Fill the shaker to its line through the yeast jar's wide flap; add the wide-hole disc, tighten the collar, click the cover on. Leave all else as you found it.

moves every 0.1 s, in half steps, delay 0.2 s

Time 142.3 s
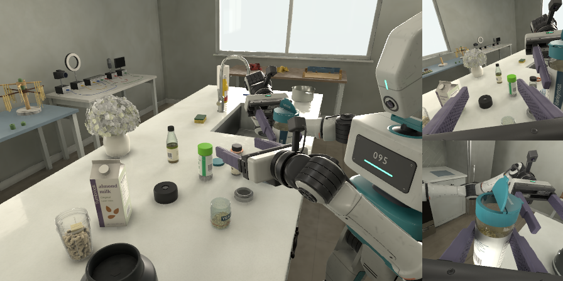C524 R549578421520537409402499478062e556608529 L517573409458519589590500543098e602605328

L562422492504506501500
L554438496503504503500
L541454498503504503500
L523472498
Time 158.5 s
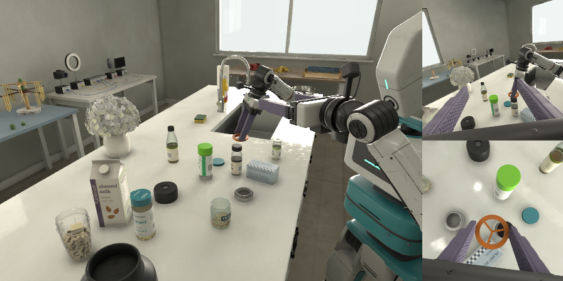C524 R528620521466594495485500599066e597597567 L543552426462513592592500538098e606596324

R489518399500474500500
R487522399497474500500e440512459
R488526400497474500500
R490526402499474502500
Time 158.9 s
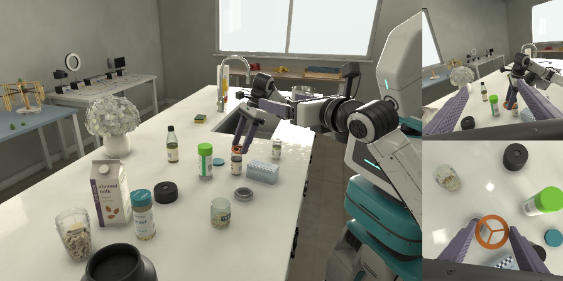C524 R526624498469594489464499593066e581602558 L543552426462513592592500538098e606596324

R488528403500476500500
R487530407500478500500
R488528416499480502500
R491522437499484502500
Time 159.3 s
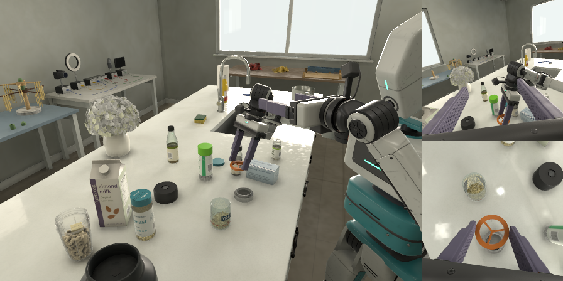C524 R523629476472594482446500584066e568605547 L543552426462513592592500538098e605596324

R495514459500490500500
R497506479
hold
R500500500497500500500
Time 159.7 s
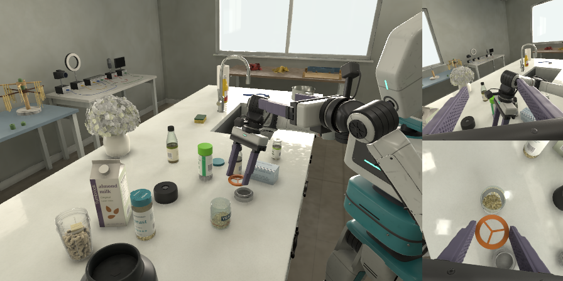C524 R521634462474594479436500577066e561608537 L543552426462513592592500538098e605596324

hold
hold
R489504491
R476508479
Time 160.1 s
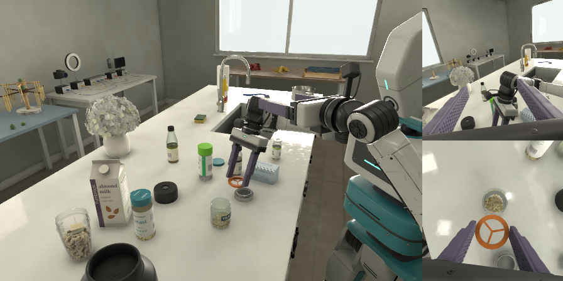C524 R521635461474594478436500577066e561608537 L543552426462512592592500538098e605596324

R461512469502498501500
R452514461
R450516460
R455518464
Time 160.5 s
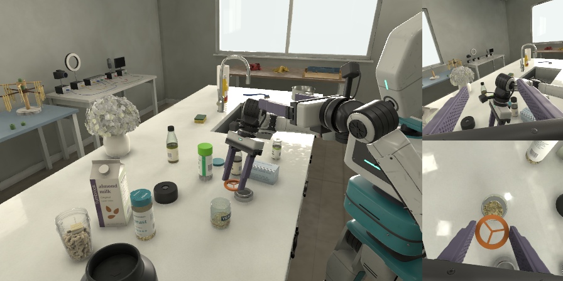C524 R516636457475594478435500576066e558609532 L543552426462513592592500538098e605596324

R470524474
R483528486
R494526495
R500522500
